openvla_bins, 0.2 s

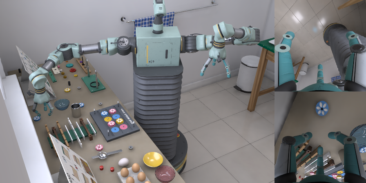R -559 126 1807, -1 83 55, 79 -33 51, 51, tips 0 -34 146, 29 17 146, -29 17 146. L 431 -115 1661, 1 82 57, -93 22 -30, 142, tips 0 82 147, 71 -41 147, -71 -41 147. Base. Camera 1200, -1 -83 -56

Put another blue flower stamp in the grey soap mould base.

98 128 145 127 144 138 92 128 128 128 128 128 128 128 128 128 128 128 128 128 128 128 255 128 128 128 128 128 128 128 128 128 128 128 128
